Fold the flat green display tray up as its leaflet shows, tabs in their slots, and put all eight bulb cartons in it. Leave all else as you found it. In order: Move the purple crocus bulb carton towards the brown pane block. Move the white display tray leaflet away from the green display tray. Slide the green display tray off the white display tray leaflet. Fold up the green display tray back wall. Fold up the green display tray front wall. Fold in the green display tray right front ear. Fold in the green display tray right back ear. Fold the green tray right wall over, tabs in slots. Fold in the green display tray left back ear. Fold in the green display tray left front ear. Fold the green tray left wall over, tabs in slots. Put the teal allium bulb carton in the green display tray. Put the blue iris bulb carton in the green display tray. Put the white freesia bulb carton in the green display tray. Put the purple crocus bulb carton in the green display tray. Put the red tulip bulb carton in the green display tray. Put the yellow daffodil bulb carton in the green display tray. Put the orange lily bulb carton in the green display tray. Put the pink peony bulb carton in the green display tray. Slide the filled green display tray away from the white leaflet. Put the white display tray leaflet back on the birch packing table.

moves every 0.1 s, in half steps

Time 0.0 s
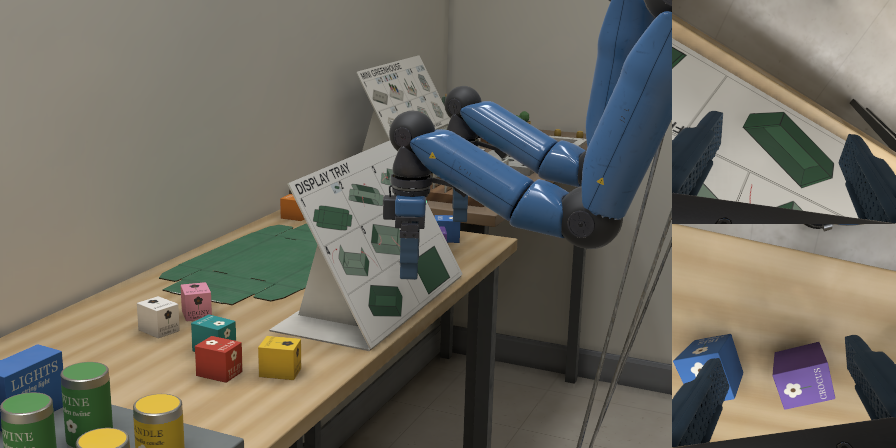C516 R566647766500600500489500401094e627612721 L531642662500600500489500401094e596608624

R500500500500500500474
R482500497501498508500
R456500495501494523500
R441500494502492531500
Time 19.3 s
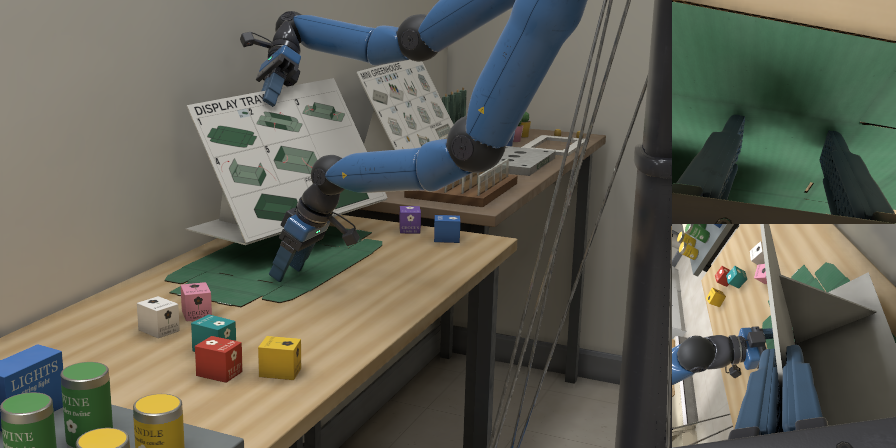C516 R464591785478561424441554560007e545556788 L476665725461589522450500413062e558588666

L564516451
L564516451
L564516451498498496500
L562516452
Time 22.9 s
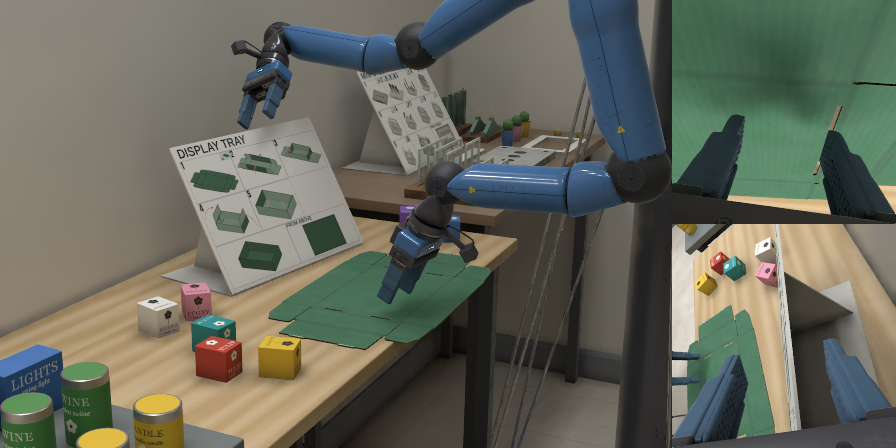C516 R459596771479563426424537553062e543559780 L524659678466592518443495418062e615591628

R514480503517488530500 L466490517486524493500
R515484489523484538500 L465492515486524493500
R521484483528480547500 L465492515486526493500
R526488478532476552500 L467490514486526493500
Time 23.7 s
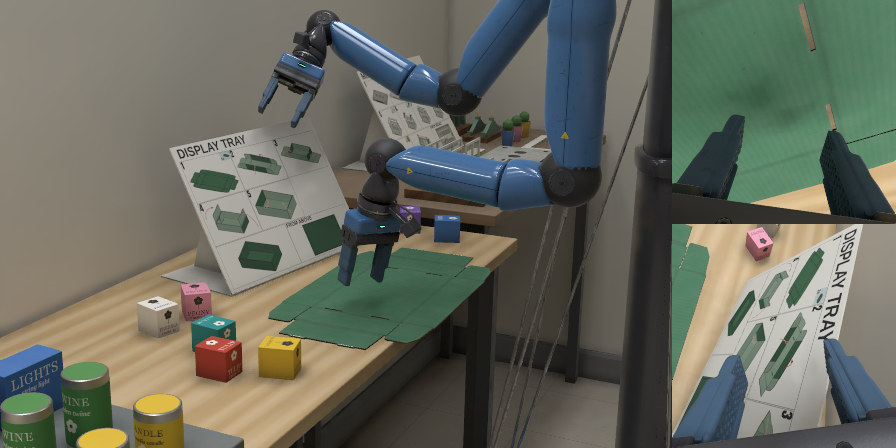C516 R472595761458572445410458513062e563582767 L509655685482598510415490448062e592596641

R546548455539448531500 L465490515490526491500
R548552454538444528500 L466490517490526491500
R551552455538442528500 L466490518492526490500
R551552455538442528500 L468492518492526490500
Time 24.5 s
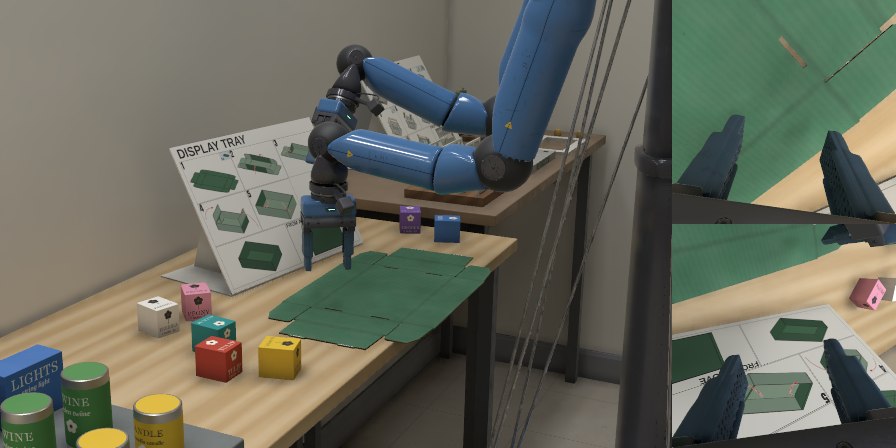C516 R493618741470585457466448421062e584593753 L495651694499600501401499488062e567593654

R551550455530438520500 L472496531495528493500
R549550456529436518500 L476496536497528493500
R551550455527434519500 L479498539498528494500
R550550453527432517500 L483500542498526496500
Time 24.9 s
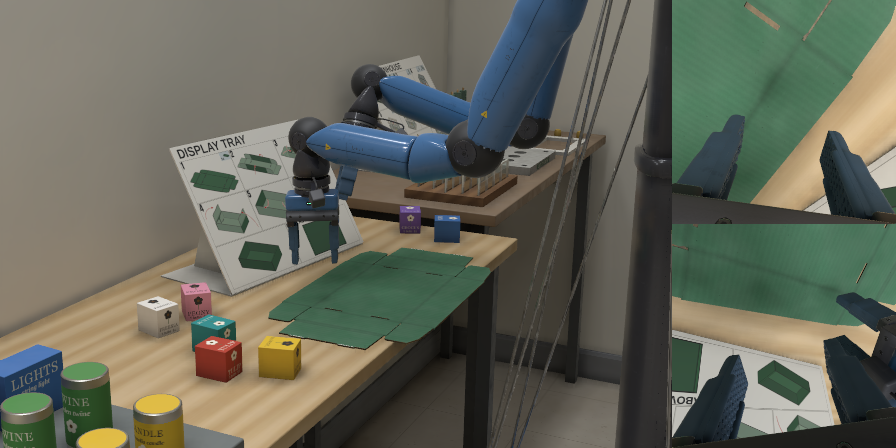C516 R504629731477590463516466407062e594595749 L489651702504600498400504509062e557589661

R550550453526432515500 L487500540500524496500
R549550456523432514500 L489502537501520497500
R549552456521432513500 L492502534500516500500
R551552455521432513500 L496504532500514500500
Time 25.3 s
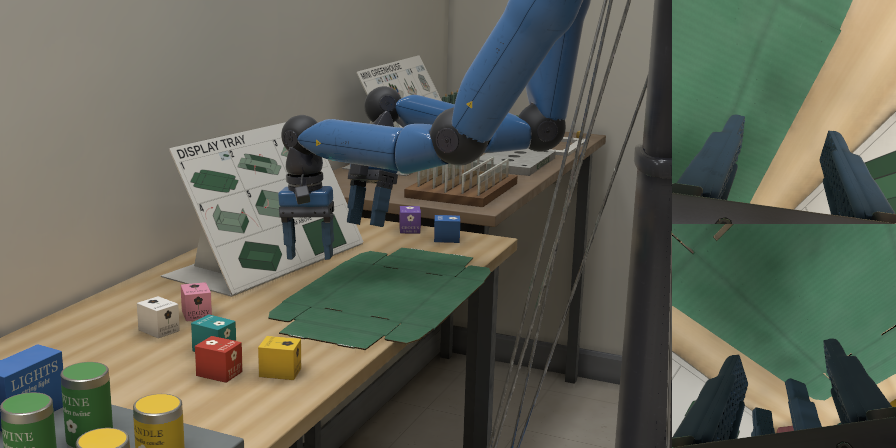C516 R515641721485594470564486424062e602596748 L487651710506600497403506523062e551585667

R549550456520430511500 L497504534502514499500
R549550456519428509500 L497504534502514499500
R546546459516434508500 L497502529503514501500
R529528475509460505500 L497500519501508502500
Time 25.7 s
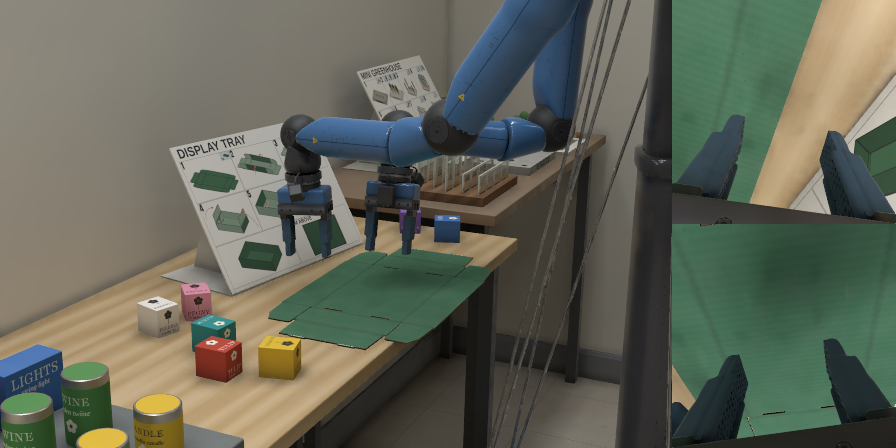C516 R525651712491597477593499464062e607596748 L486652716505600498406506533062e548582671

R510508492
R502498499500498500500 L500500500500500500500
R500498500
B499500499
B492502489
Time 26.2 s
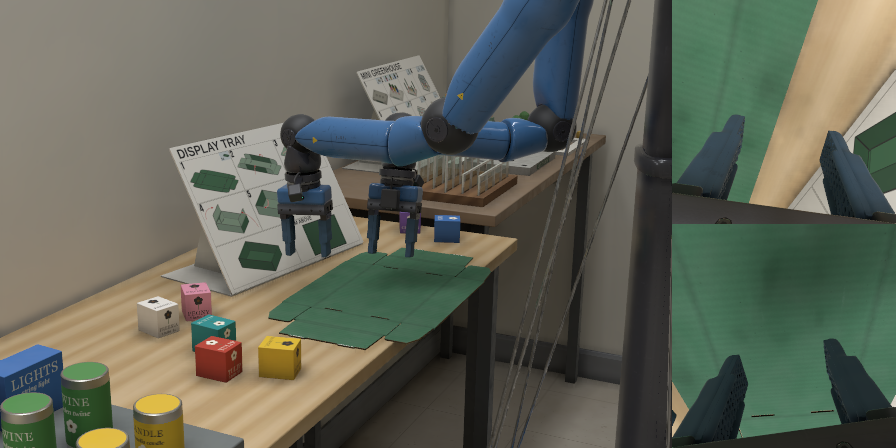C516 R526651712492597477594500466062e608596748 L486652717505600498406506534062e548581672

B481505472
B471508458
B469508456
B474507464
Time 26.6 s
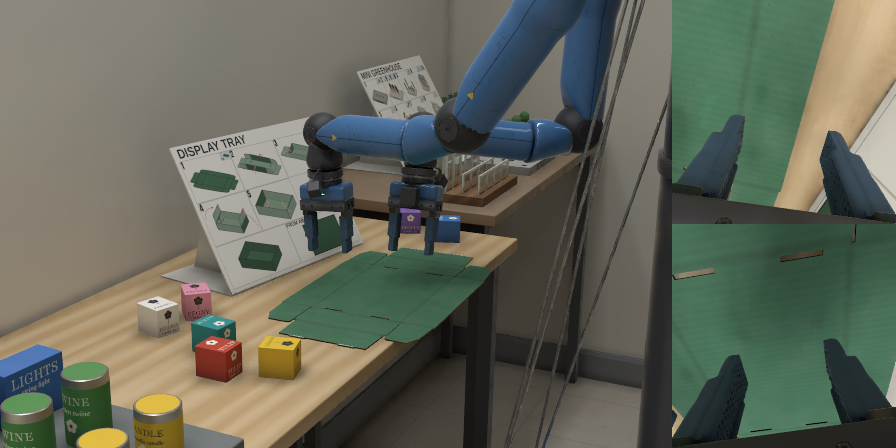C516 R538652717489597478590500456062e623596744 L500652726505600497410506544062e556581675

B487504481
hold
hold
hold
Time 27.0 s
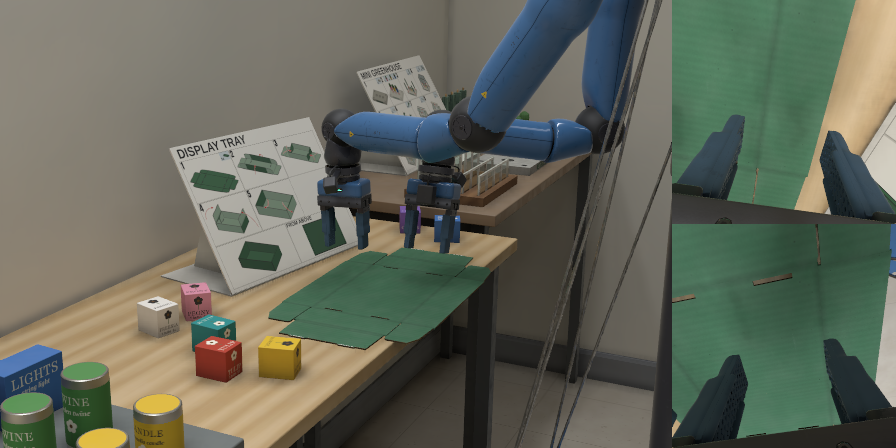C516 R542651718488597478588500453062e629596742 L504652728505600497412506547062e558581675

hold
hold
hold
hold
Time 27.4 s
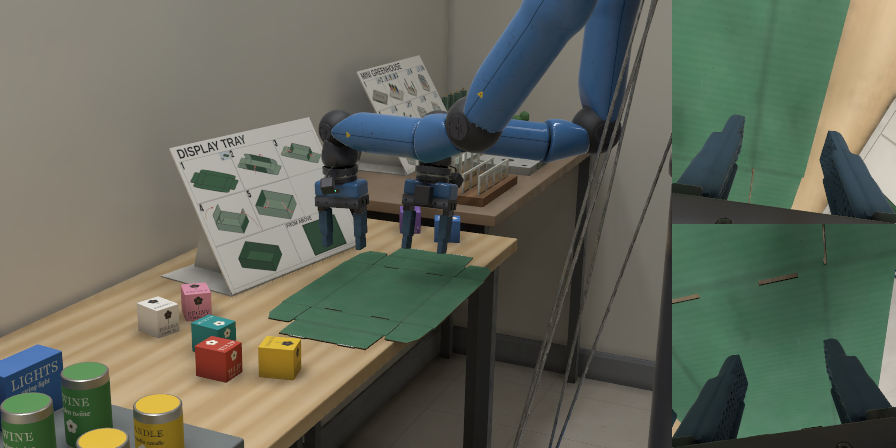C516 R543651718488597478588500453062e628596742 L505652728505600497412506547062e558581675

hold
hold
R497546507500498500500 L497502502500500500532
R502584508
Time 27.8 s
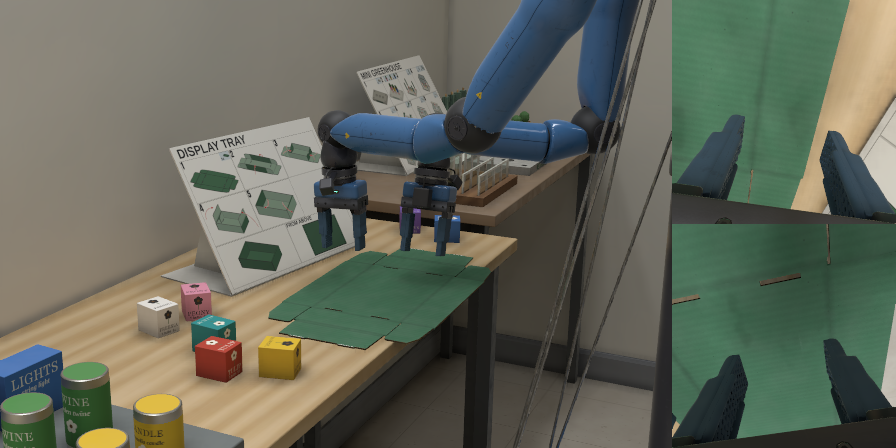C516 R542655718489597478589500454062e628596742 L503653728505600497412506547062e558581675

R505570504500498500500
R503538501 L505498501
R500526500 L510500513499498498500
R500524500 L513502522
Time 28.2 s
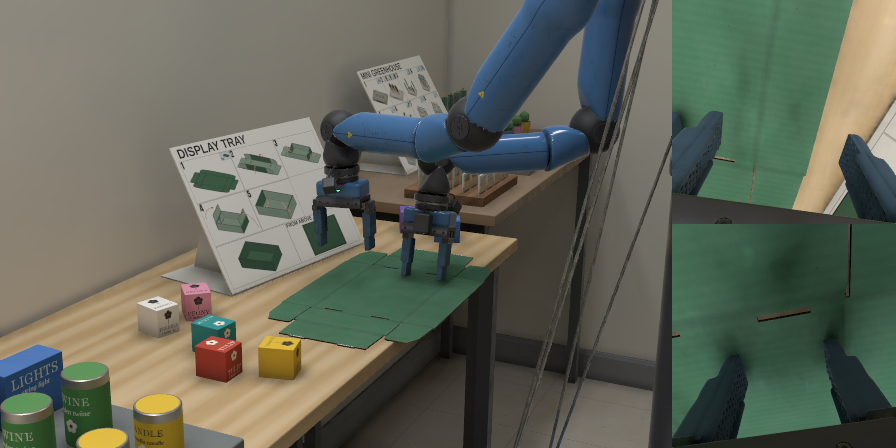C516 R542665719489597478589500454062e627596742 L505652729505600497411506546094e558581676

R500526500 L509502518
L500504507
hold
hold
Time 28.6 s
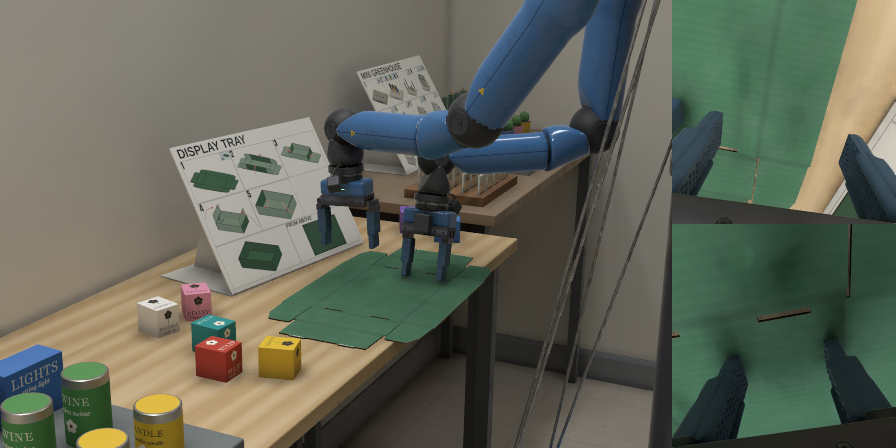C516 R542666719489597478589500454062e627596742 L507652732505600497411506546094e558580678

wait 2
L496502500
L494502501
hold
L494502501
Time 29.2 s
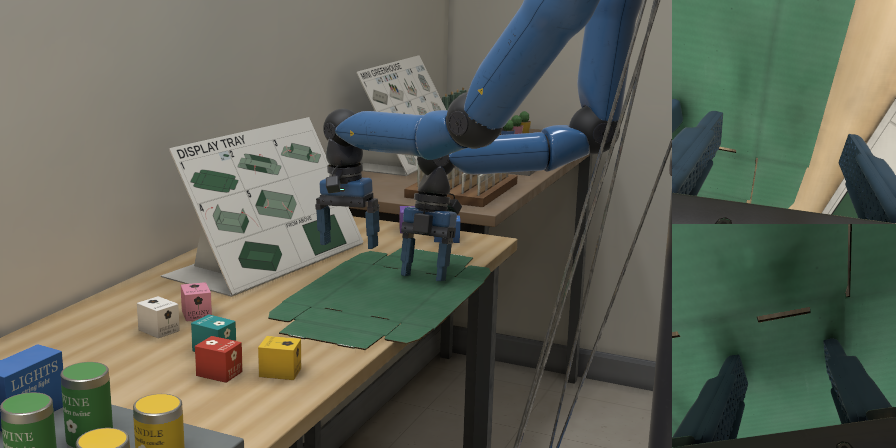C516 R542666719489597478589500454062e627596742 L506652732505600497411506546094e558580678

hold
hold
L497544499
L500582500502498499500
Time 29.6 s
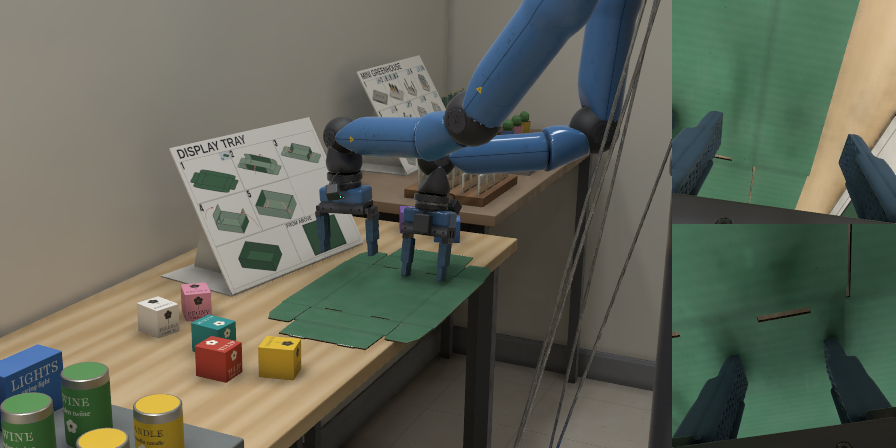C516 R542666719489597478589500454062e627596742 L507659731506600497411506546094e557579678

L502572499
L503542498
L512520493
L519506489
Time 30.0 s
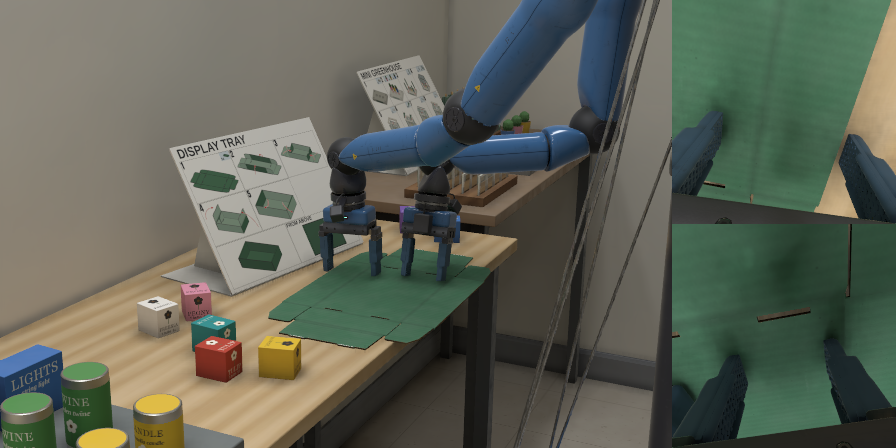C516 R542666719489597478589500454062e627596742 L509666731505600498411505545094e557579679

L517500490
L512492493
L514484492
L517478490
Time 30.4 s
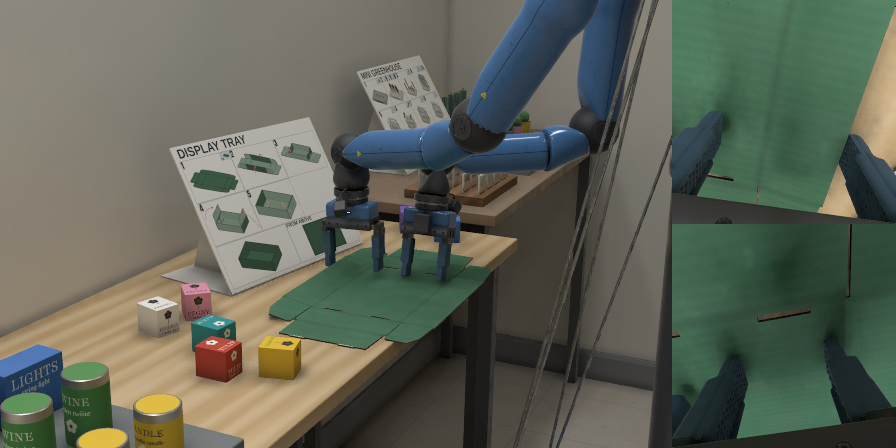C516 R542666719489597478589500454062e627596742 L509663730504600499411504545094e560582676

L522474487
L521474480
L485494467499500494500
L443516448502500492500
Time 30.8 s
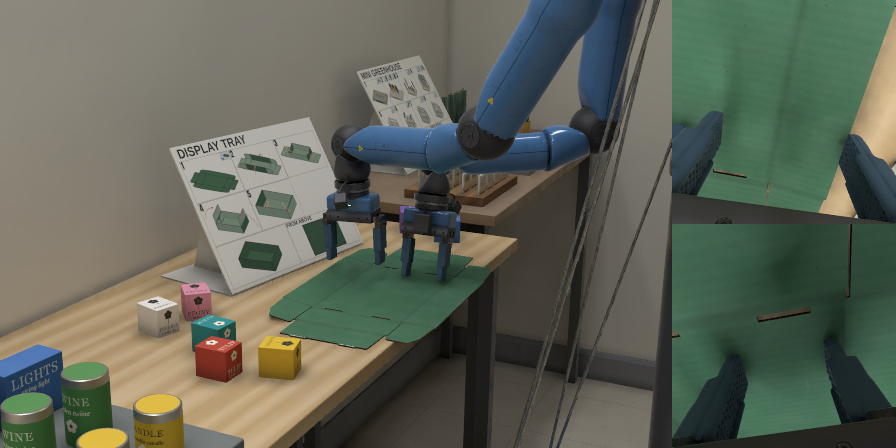C516 R542666719489597478589500455062e627596742 L508659725505600499411505545094e562584672

L427526436513500490500
L439530429516498488500
L470530450512498493500
L494522482503500498500
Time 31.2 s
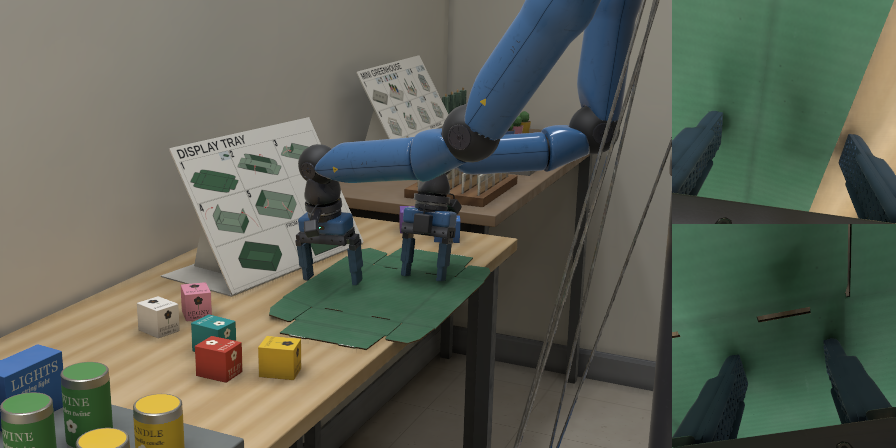C516 R542666719489597478589500455062e627596742 L498665713511599509411506545094e555583666

L510510494
L515494494
L516480492
L520470490
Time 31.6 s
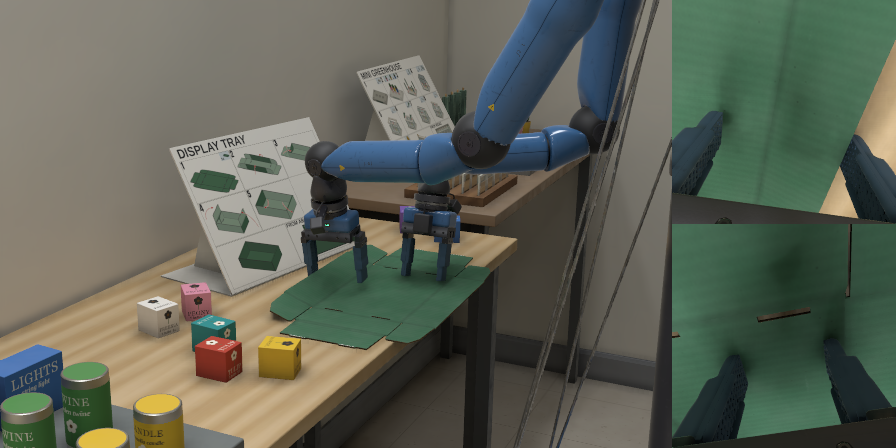C516 R542666719489597478589500455062e627596742 L501662712510599509411505545094e559586664

L528466485
L539466479
L552472474
L559484470
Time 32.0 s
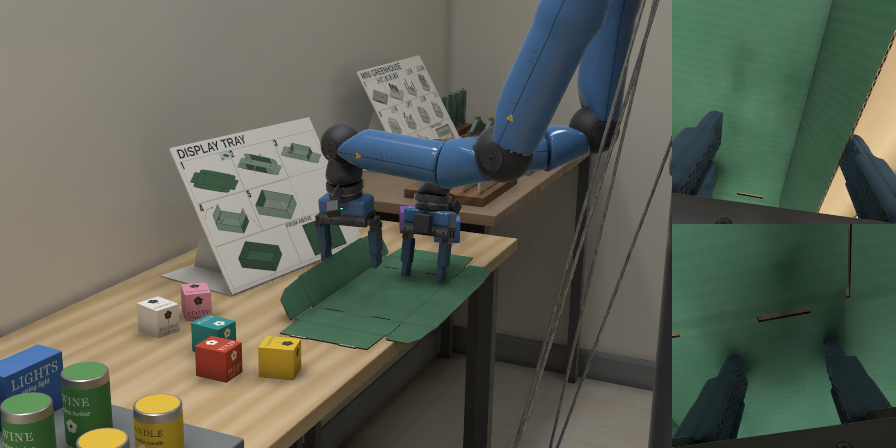C516 R542666719489597478589500455062e627596742 L509653708508599509411503545094e568591659

L559500470
L550512475
L539518479
L534524482
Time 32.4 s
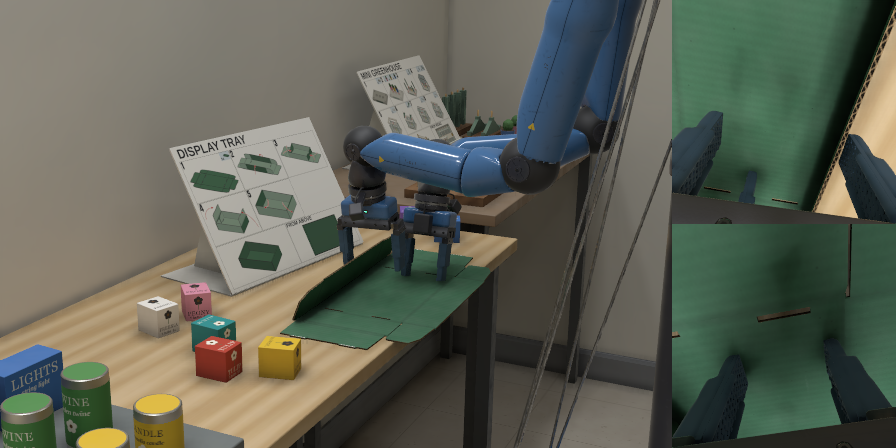C516 R542666719489597478589500455062e627596742 L518654703509599509411504545094e577594653

L525524487
L518522491
L510518494
L502514499501500497500
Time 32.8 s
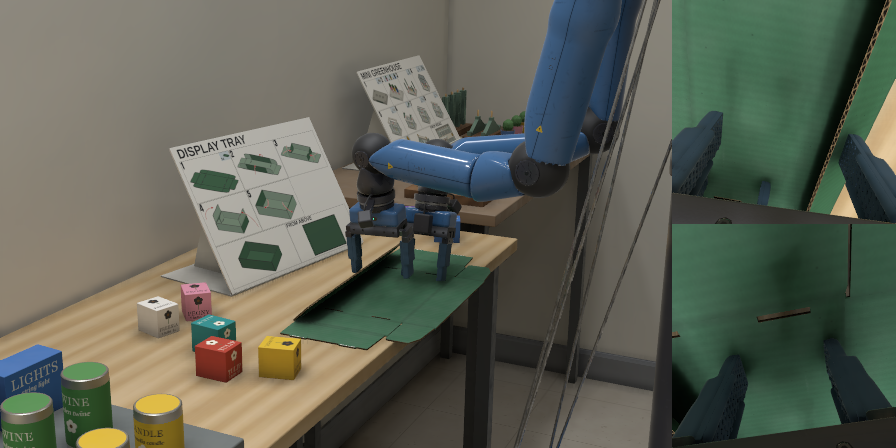C516 R542666719489597478589500455062e627596742 L521657701509599509411504545094e580595650

L474508515504500502500
L447506532511500510500
L446522539516500516500
L464542533516500516500
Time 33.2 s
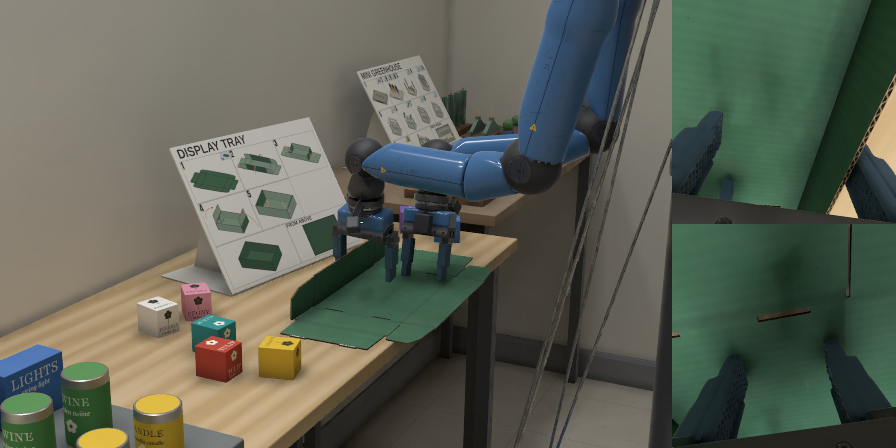C516 R542666719489597478589500455062e627596742 L513660708500598518411491545094e578594652

L484542519511500510500
L495532508
L498530501
L498532501
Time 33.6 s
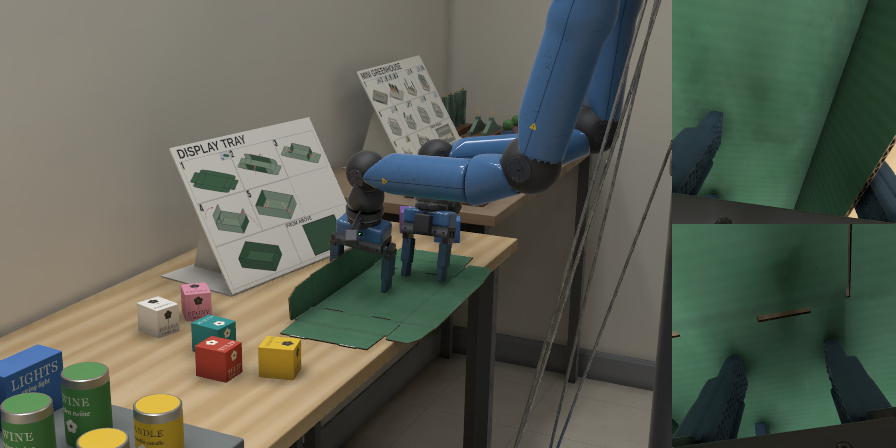C516 R542666719489597478589500455062e626596742 L512664709497598521411488545094e577594652

L498534501
hold
hold
hold
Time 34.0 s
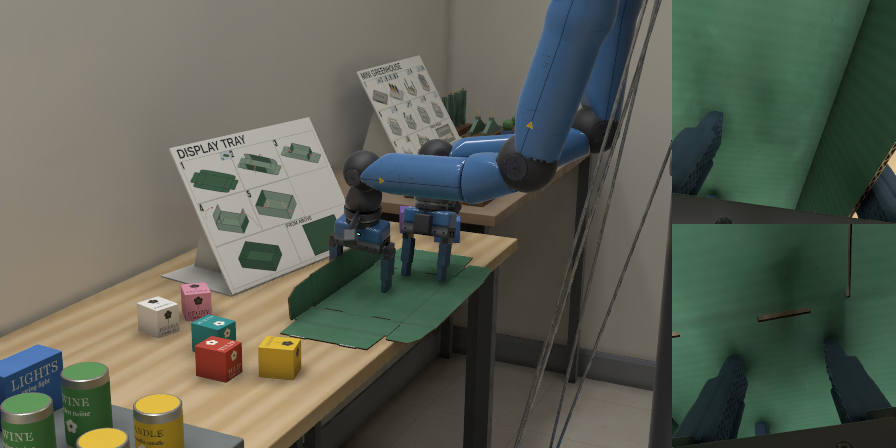C516 R542666719489597478589500455062e626596742 L512665709499598519411491545094e576594653

R500496500500502500532 L498530501506500506496
R502468496502500499500
R519456482511500498500
R542464468521502499500 L498530501505500509500
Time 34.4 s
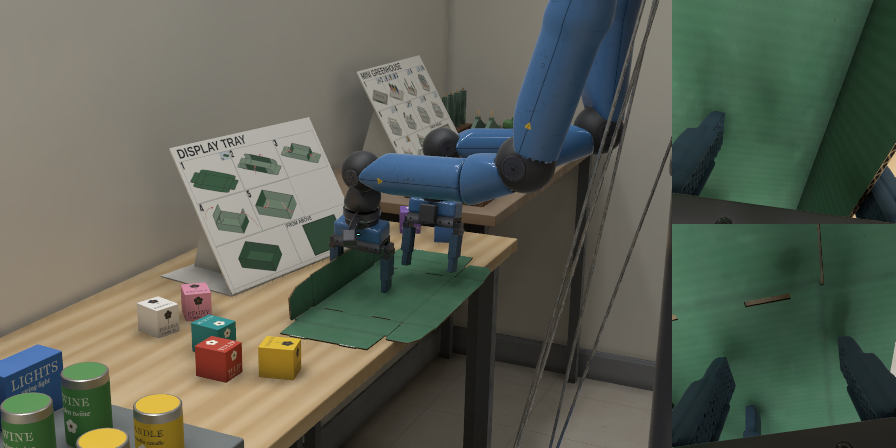C516 R546659716489598484589502455091e629597742 L512665709501598519411492545091e576594653

R548480467521502508500
R543492474519500516500
R537500480517500520500
R529500483514500520500
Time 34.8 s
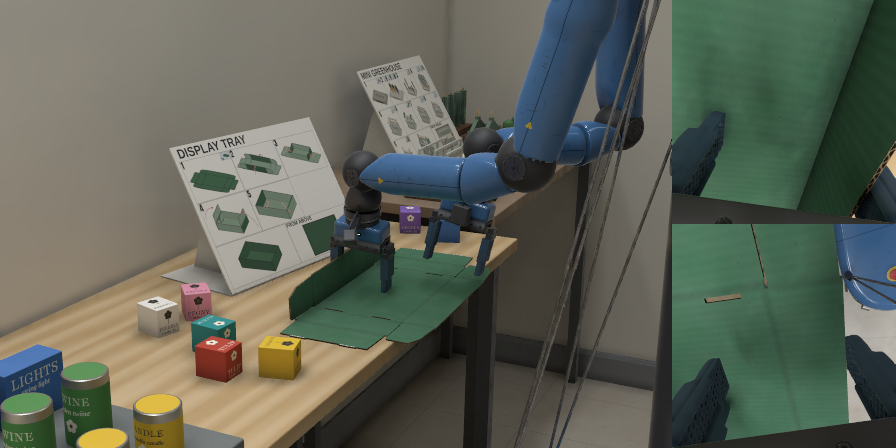C516 R556657710476597499587521456094e640596746 L512665709500598518411492545091e576594654

R515500491507500512500
hold
hold
hold
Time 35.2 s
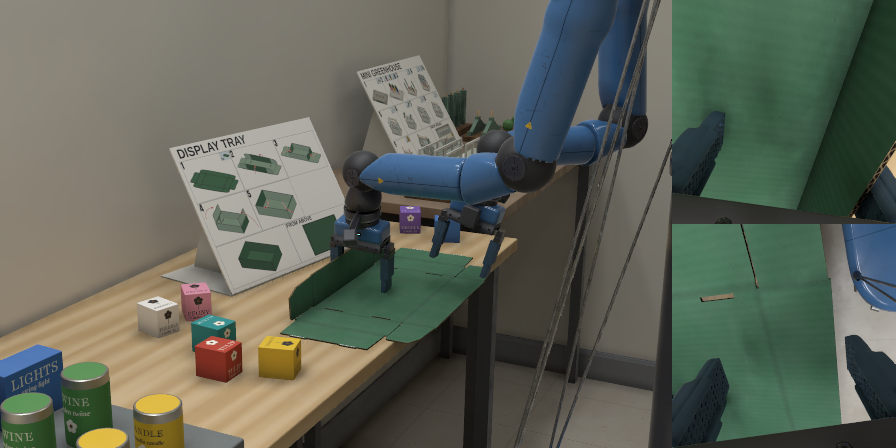C516 R558656709473596500586525456094e642595749 L512665709500598518411492545091e576594653

hold
hold
R494504501
R492504502
hold
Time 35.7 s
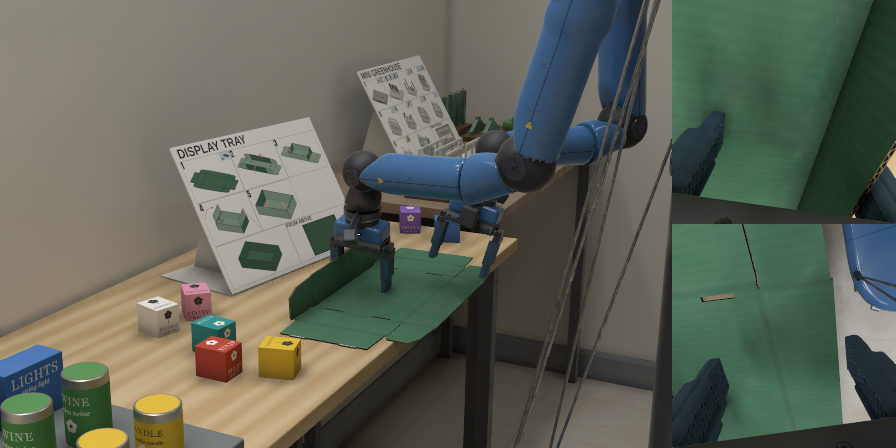C516 R558657710473596500586525456094e642595749 L512665709500598518411492545091e576594653

hold
hold
R496542500500500500500
R494576501
R485556506
